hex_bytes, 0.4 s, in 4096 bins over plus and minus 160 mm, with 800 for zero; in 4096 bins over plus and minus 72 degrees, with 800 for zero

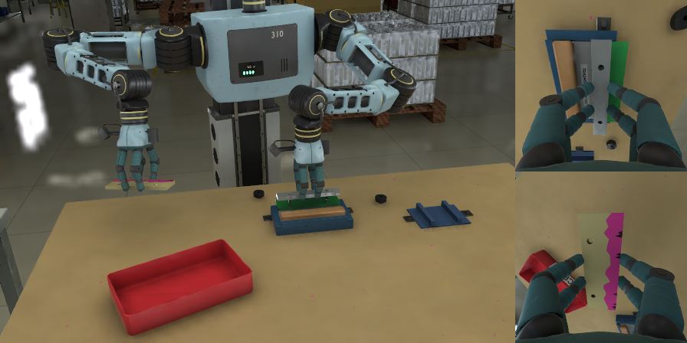R -294 502 1067, -1 97 -25, 24 24 94, 44, tips 18 -30 131, 19 30 131, -19 30 131, -19 -30 131. L 95 563 1111, 0 100 0, -11 0 99, 17, tips 19 16 130, 19 -17 131, -19 -17 131, -19 16 131. Base. Camera 1412, -2 42 91, 100 5 0

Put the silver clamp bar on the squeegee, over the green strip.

800800800800800800BDA8008008008008008008008008008008008007FB7FA873800800800FAF800800800800800800800800800800800800800800800
